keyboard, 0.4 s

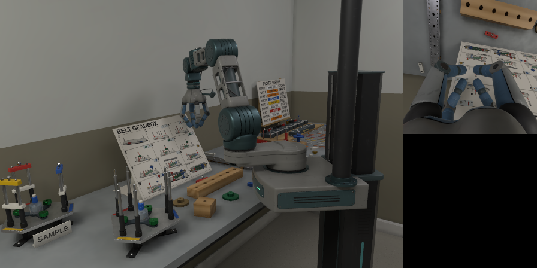R -38 260 1405, 0 100 -1, -97 0 -26, 28, tips 0 -23 157, 23 0 157, 0 24 157, -23 0 158. Base. Camera 492, -1 22 98, 100 4 0

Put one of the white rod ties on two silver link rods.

> a2 s1 B 8 0 -1.7
